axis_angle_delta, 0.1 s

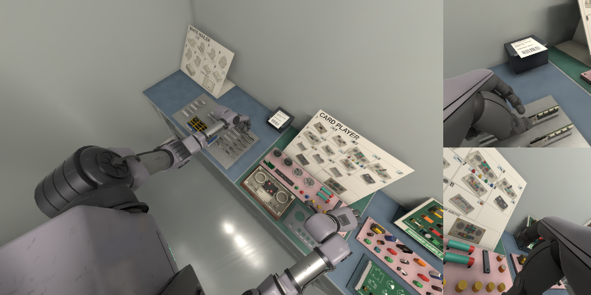R 619 -190 138, 34 -19 -92, 88 -27 39, 96, tips 15 -12 123, 26 105 124, 5 106 125, -16 106 122, -40 102 103. L 584 390 53, 7 -37 -93, -98 -19 0, 0, tips 23 -35 125, 22 -60 125, 5 -36 73, -11 -33 67, -26 -32 63. Base. Camera 193 51 869, 23 36 -90, 84 -55 0

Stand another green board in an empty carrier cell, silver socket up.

right position: 0.0 0.0 0.0
left position: 0.1 0.1 -1.2; rotation: 0.81 -0.26 0.53 0.2; thumb: 0.0 0.0 0.0; index: 0.0 0.0 0.0; middle: 0.0 0.1 0.0; ring: 0.0 0.0 0.0; little: 0.0 0.0 -0.1
